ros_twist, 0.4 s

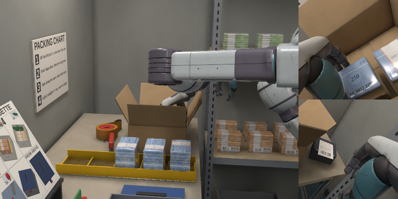R 439 -552 206, 20 -13 -97, 85 -47 24, 40, tips 21 28 153, 30 88 155, 6 88 154. L 613 -249 117, -1 0 -100, -96 -28 1, 81, tips 21 -8 154, 29 -110 155, 6 -109 154. Base. Camera 107 1297 660, 36 -90 -25, -93 -37 1

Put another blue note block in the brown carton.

right_twist: {linear: {x: 0.000, y: 0.000, z: 0.000}, angular: {x: 0.00, y: 0.00, z: 0.00}}
right_gripper: {position: 0.040}
right_thumb: {thumb_x: 0.000, thumb_y: 0.000, thumb_z: 0.000}
right_index: {index_x: 0.000, index_y: 0.000, index_z: 0.000}
right_middle: {middle_x: 0.000, middle_y: 0.000, middle_z: 0.000}
left_twist: {linear: {x: 0.011, y: 0.015, z: 0.114}, angular: {x: 0.00, y: 0.00, z: 0.00}}
left_gripper: {position: 0.096}
left_thumb: {thumb_x: 0.000, thumb_y: 0.014, thumb_z: -0.001}
left_index: {index_x: 0.000, index_y: -0.011, index_z: 0.000}
left_middle: {middle_x: 0.000, middle_y: -0.011, middle_z: 0.000}
cmd_vel: {linear: {x: 0.000, y: 0.000}, angular: {z: 0.000}}
